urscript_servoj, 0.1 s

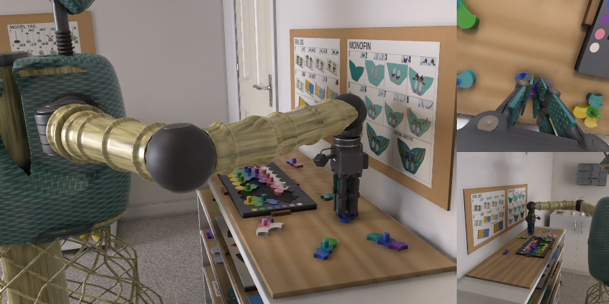R joints 94 63 86 102 -88 -90 42, 733 -392 45, -1 0 -100, 5 100 0, 12. Torso joints 531. Base. Camera 329 -1420 479, 12 96 -26, 99 -13 -5
servoj([1.6466, 1.0938, 1.5073, 1.7821, -1.5319, -1.5750, 0.7405])
rq_move(228)
set_torso([0.531])
set_base([0.000, 0.000, 0.0000])

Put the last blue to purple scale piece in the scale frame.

servoj([1.6689, 1.0926, 1.5083, 1.7806, -1.5168, -1.5923, 0.7413])
rq_move(255)
set_base([0.000, 0.000, 0.0002])
